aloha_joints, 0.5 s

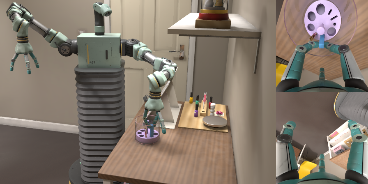R joints -8 129 12 118 -80 88 94, 355 -383 328, 0 0 -100, 0 100 0, 142, tips 0 -82 147, 71 41 147, -71 41 147. L joints 75 38 -70 64 -139 111 135, 614 327 100, 2 -5 -100, -85 52 -4, 72, tips 0 13 146, 13 -9 148, -89 -51 135. Torso joints 374. Base. Camera 1986 242 730, -95 1 -31, 0 100 1
[1.306, 0.667, -1.227, 1.111, -2.431, 1.938, 2.363, 0.50, 0.000, 0.013, 0.146, 0.013, -0.009, 0.148, -0.089, -0.051, 0.135, -0.140, 2.248, 0.206, 2.062, -1.402, 1.535, 1.645, 1.00, 0.000, -0.082, 0.147, 0.071, 0.041, 0.147, -0.071, 0.041, 0.147, 0.374, 0.000, 0.000, 0.000]

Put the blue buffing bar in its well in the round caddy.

[1.300, 0.666, -1.225, 1.111, -2.432, 1.932, 2.366, 0.51, 0.000, 0.023, 0.146, 0.016, -0.011, 0.148, -0.088, -0.051, 0.135, -0.140, 2.248, 0.206, 2.062, -1.403, 1.535, 1.645, 1.00, 0.000, -0.082, 0.147, 0.071, 0.041, 0.147, -0.071, 0.041, 0.147, 0.374, 0.000, 0.000, 0.000]
